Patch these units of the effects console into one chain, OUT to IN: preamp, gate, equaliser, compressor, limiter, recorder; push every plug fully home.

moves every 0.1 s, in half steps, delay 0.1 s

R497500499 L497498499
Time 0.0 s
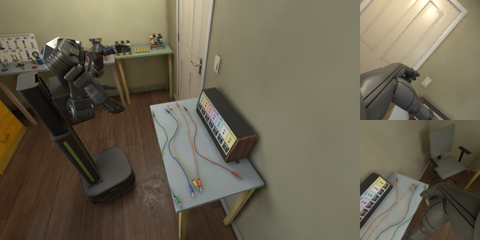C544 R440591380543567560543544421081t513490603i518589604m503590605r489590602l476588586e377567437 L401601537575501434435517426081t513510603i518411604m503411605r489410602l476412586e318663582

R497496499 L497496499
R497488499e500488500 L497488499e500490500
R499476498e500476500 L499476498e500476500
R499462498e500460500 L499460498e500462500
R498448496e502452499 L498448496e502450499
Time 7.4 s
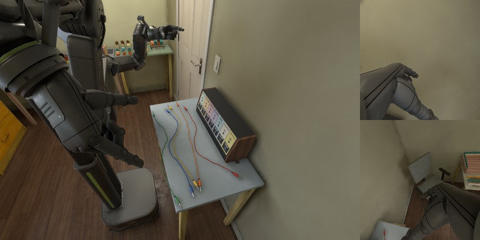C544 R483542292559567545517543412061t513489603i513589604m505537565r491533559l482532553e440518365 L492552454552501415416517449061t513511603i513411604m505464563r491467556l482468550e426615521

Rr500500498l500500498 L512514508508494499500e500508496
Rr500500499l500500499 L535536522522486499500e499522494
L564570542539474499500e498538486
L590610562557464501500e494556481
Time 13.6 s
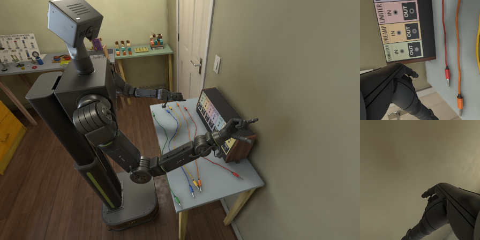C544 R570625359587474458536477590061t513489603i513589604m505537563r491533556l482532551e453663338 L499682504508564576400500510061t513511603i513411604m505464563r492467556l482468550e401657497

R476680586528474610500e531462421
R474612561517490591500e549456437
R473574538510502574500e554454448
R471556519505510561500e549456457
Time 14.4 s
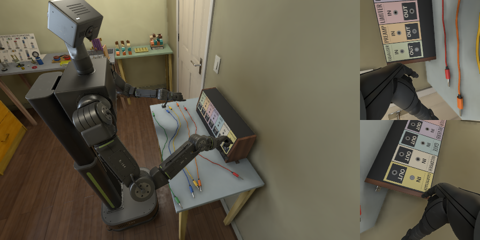C544 R562666375574558466545495589061t513489603i513589604m505537563r491533556l482532551e464652322 L499682504508564576400500510061t513511603i513411604m505464563r492467556l482468550e401657497

R486512493498508516500
hold
hold
R497498499
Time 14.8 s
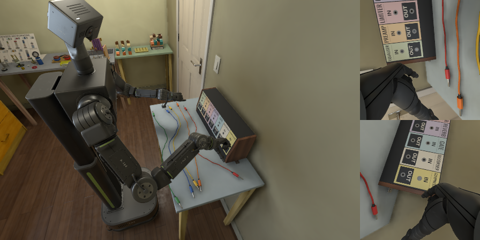C544 R560669373567564463549500587061t513489603i513589604m505537563r491533556l482532551e465651321 L499682504508564576400500510061t513511603i513411604m505464563r492467556l482468550e401657497

hold
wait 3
R496498500
hold
hold
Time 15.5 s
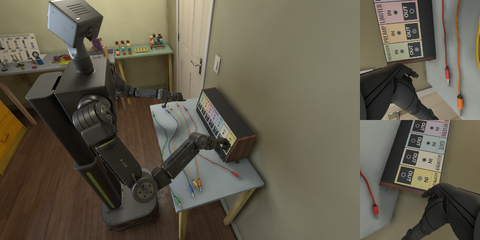C544 R560669373567564463549500587061t513489603i513589604m505537563r491533556l482532551e465651321 L499682504508564576400500510061t513511603i513411604m505464563r492467556l482468550e401657497

hold
R506506498t500501500i500499500 L505502502500498500500t500498500i500501500
R513516494t500507501i500493501 L511508504500494500500t500493501i500507501
R525532492t500512501i500488501 L522516506500490500500t500488501i500512501
R533548490t500515501i500485501 L532524508500486500500t500485501i500515501
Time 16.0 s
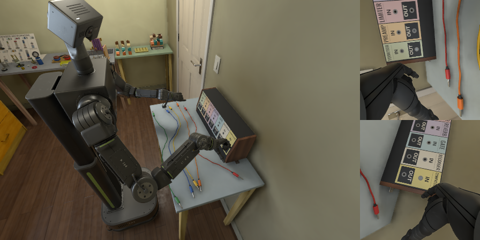C544 R561670373567564463549500587054t513494604i513584605m505537563r491533556l482532551e466651321 L500682504506564576400500508054t513506604i513416605m505464563r492467556l482468550e403658496

R540562487t500513500i500486500 L540530511500482500500t500487500i500514500
R546572485t500512500i500487500 L542536512500478500500t500488500i500513500
R548578484t500513500i500488500 L543540514500476500500t500487500i500512500
R546578485i500493500m500500499r500501499l500501499 L542544512500476500500t500491500i500507500m500500499r500499499l500500499
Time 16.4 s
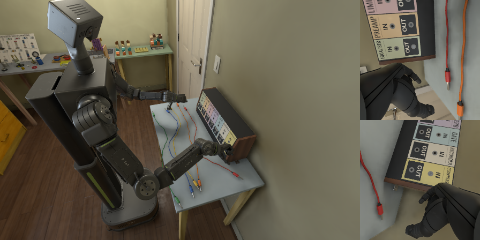C544 R568680371567564462549500587029t513510604i513566605m505537563r491533556l482532551e468651325 L506688506498564577400500498029t513490604i513434605m505464563r492467556l482468550e412659490

R539574485t500499500i500499500 L536544508500478500500t500501500i500501500
R532566488t500501500i500498500 L529540507500482500500t500499500i500502500
R524554490t500506499i500493499 L521532504500486500500t500494499i500507499
R515542494t501520495i502481495m500500498r500500498l500500498 L512526503500490500500t501480496i502519495m500500498r500500498l501499499
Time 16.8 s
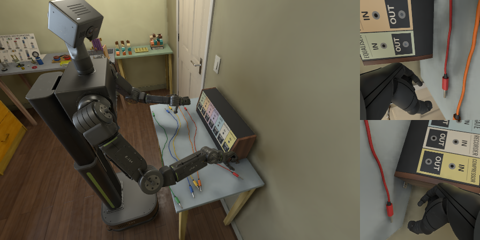C544 R575693369567564463549500587022t513515605i513561605m505537562r491534555l482533550e471651330 L512695508488564576401499485022t513485605i513439605m505464562r492466555l482468550e420660484

R507530497t500502500i499500500m500500501r500500501l501500500 L505518502500492500500t500498500i499500500m500500501r500500501l501500501
R504518498i499506501m500500501r500500501 L501512502r500500501
R500508500l500500501 L500506500l500500501
L498502501499498498500
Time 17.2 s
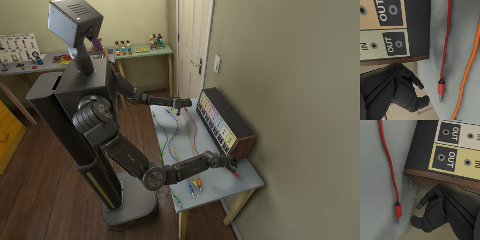C544 R577698368567564463549500587014t513521604i513558605m505536562r492534556l482533550e472651333 L513698508485564575402499481014t513479604i513442605m505464562r492466556l482468550e423659482

hold
Li500499500
hold
hold
R499504498502502499500 L500504500
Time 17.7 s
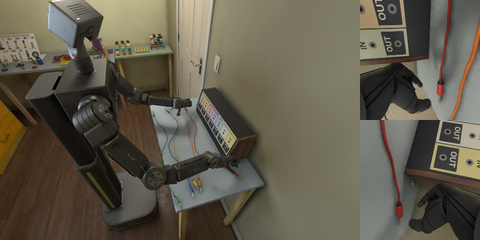C544 R577698368567564463549500587018t513518605i513560605m505536562r492534556l482533550e472651333 L513698508485565575402500480017t513482604i513440605m505464563r492466556l482467550e423660482

R501512497 L500512500
R502524495 L499524498500502500500
R502534495500502500500 L499534498
R500540496 L499540498
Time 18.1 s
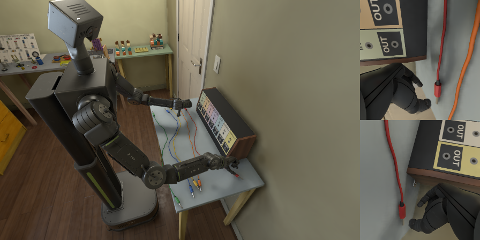C544 R578702367567564462550499587018t513518605i513560605m505536562r492534556l482533550e472651334 L514701508485564575402500481018t513482604i513440605m505464563r492466556l482467550e423660481

R499542498500502500500 L497542499500502500500
R498534501 L498536501
R498526501 L498526501
R496514502 L498516501
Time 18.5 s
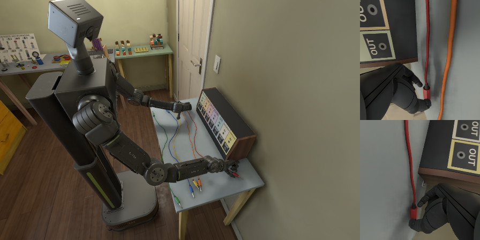C544 R578708367566564462550499586018t513518605i513560605m505536562r492534556l482533550e473652338 L514708508486564575402500482018t513482604i513440605m505464563r492466556l482467550e424660479

hold
hold
hold
hold
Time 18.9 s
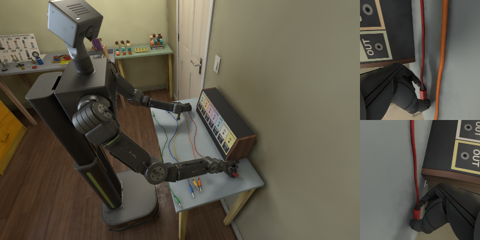C544 R578709367566564462550500586017t512519604i512560605m505536562r492534556l482533550e473652339 L514709508486564575402500482017t512481604i512440605m505464563r492466556l482467550e424660479

R498498501 L498498501
R498496501i500500501 L498496501
Rt502500500
hold
R497496499t502500500
hold
Ri500500499
hold
Rt500505500i500493500 Lt500495500i500504500
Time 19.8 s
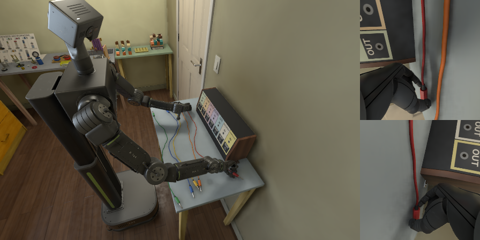C544 R578708367566564462550500586018t513519604i513560605m505536562r492534556l482533550e473652339 L514708508486564575402500482018t513482604i513440605m505464563r492466556l482467550e424660479

Ri500496500
Ri500495500 Lt500495500i500504500
Rt500504500i501494500 Lt500496500i500504500
Rt499504500i500495500 Lt500496500i500504500
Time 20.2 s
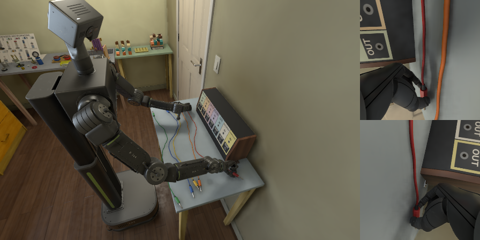C544 R578708367566564462550500586010t513523604i513554606m505536562r492534556l482533550e473652339 L514708508486564575402500482010t513476604i513444605m505464563r492466556l482467550e424660479

Ri500494500 L497498499t500496500i500505500
Rt500504500i501494500 Lt500496500i500505500
Rt500505500 Lt500496500i501505500
Rt501505499i501495498r500500499 Lt500499500i500501500
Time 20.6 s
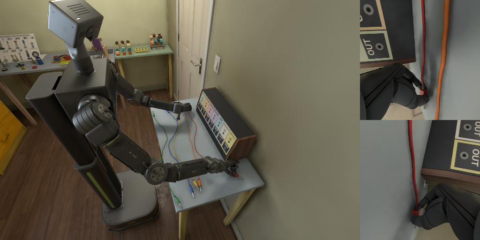C544 R578708367566564462550499586005t512526605i514550606m505536562r492534556l482533550e473652339 L514708508486564575402500482004t513473605i513448606m505464563r492466556l482467550e424660479

Rt501510497i501490496m500500498r500500498l501500498 Lt500494498i501506498m500500499r500500499l500500499
Rt502514495i502486494m500500497 Lt501489496i502511496m500500497r500500497l500500498
Ri502487495r500500497 Lt501487495i502513495l501500498
R498492501t502515495i503486495m500500497l500500498 L498490501m500500497l501500498
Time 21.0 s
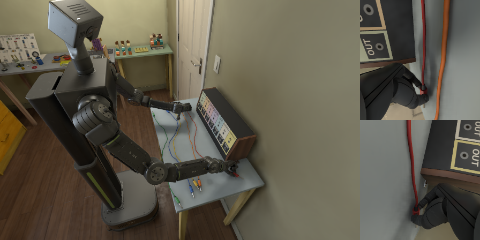C544 R578708367566564462550500586003t512527605i513549605m505537560r492534553l482533548e473652339 L514708508486564575402500482002t513471604i513450605m505463560r492466553l482467548e424660479

R498482501r500500498 L497476499500504500500t501487496i502513496m500500497r500500498l501500498
R488468498498496501500i502486495m500500497r500500498l500500498 L498460494498514501500i502512496r500500498
R472456497499486503500 L498450486496528502500m500500497r500500498l500500498
R453448503501476506500m500500497r500500498l501501498 L499442472494542502500
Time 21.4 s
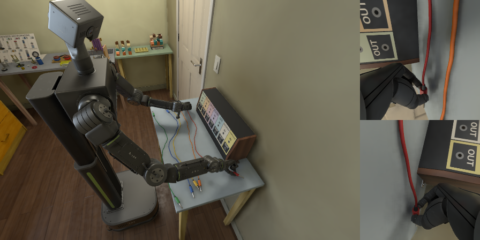C544 R577704367567565463548500588003t512528604i514549606m505537557r492534551l482533546e472651334 L514703507490565575401499488002t513471604i513450605m505463557r492466551l483467546e421660482

R438444512501468508500 L502440458493552503500m500500497r500500498l500500498e461486556
R430444526502462510500m500500498r500500498l500501498 L505440446491560504500
R430444535503460512500 L506446439492562506500
R431446543504458514500t503514495m500501498r500501498 L508450433490564507500t502487495m500499498r500499498l500499499
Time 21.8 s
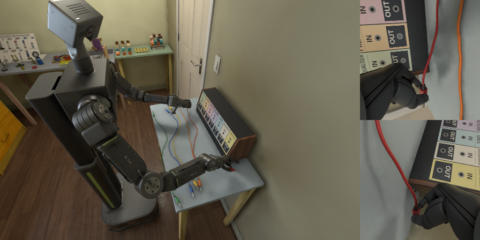C544 R567695370570568476531501595003t512528604i514549606m505537554r492534549l482534544e471645319 L515694500512568572402497519002t513471604i513450605m505463555r492466550l482467545e415658491

R434448548502458514500 L509452431490564507500
R435448552501460513500 L509454431489566505500
R439450555503460512500 L512454432489566505500
R442450558503460512500 L512456432489564505500
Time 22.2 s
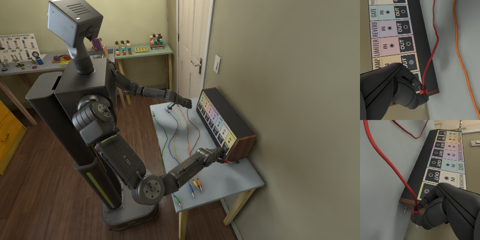C544 R557687379568573492509502600003t512528604i514549606m505538553r492535548l482535543e473636311 L518687488534572560415496553003t513471604i513450605m505462553r492465548l482466544e414652500

R446450562503458512500 L515458433489564505500
R450452565503458512500 L516460430489564505500t502487496r500499499l500499499
R453452568503460512500 L516460432489564505500
R457452573503460512500 L519462433487564506500
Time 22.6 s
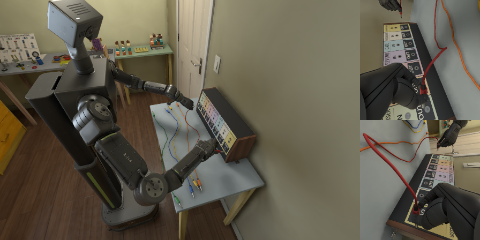C544 R549680389564577508487501599003t513528604i514549606m505538553r492535548l482535543e477630309 L521681476550576541439497579003t513471604i513450605m505462553r492465547l482465543e418644507

R462454578503460512500 L522464434488564507500
R471458575502462510500 L524466435490562507500
R483464573501468508500 L525470441491556504500
R496472561502478506500 L527472447491544504500
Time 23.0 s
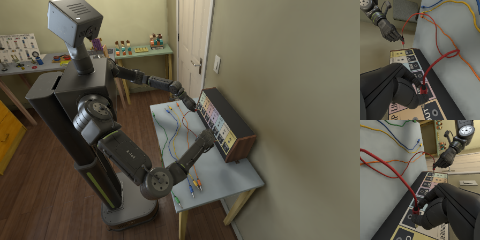C544 R544674402556580521466499594003t513528604i514549606m505538553r492535548l482535543e482629315 L525676465557580518470500595003t513471604i513450605m505462553r492464547l482465543e427636509

R505482548 L528476453494528501500
R512490532 L527484462
R512496519 L524490474498506501500
R508498509 L516496487
